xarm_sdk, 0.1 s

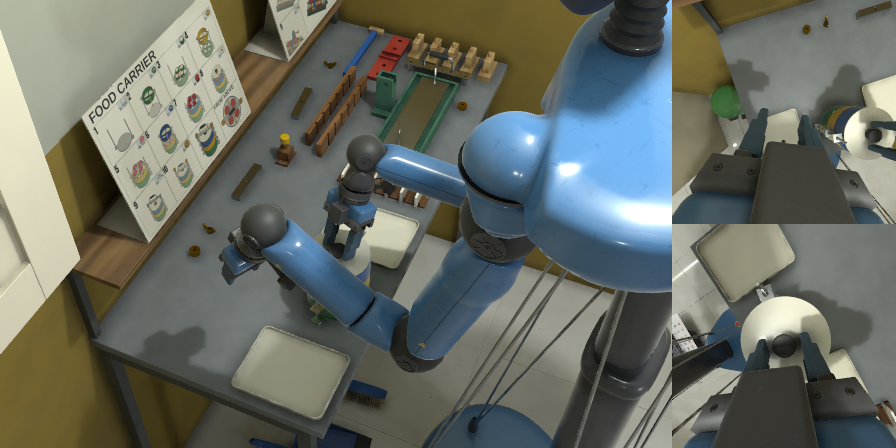R 465 11 986, 6 33 -94, 98 -21 -1, 46. L 547 223 1079, 40 -13 -91, -33 -95 -1, 45. Base. Camera -142 965 2315, 36 -56 -74, -84 -54 0
right.set_servo_cartesian([464.5, 10.5, 985.6, -179.5, -19.4, 77.9])
right.set_gripper_position(418)
left.set_servo_cartesian([546.8, 223.1, 1078.7, -179.4, -24.9, -19.2])
left.set_gripper_position(403)
base.move(0.0, 0.0, 0.0)

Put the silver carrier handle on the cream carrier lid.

right.set_servo_cartesian([463.9, 10.0, 991.3, -179.5, -19.4, 77.9])
base.move(0.0, 0.1, 0.0)
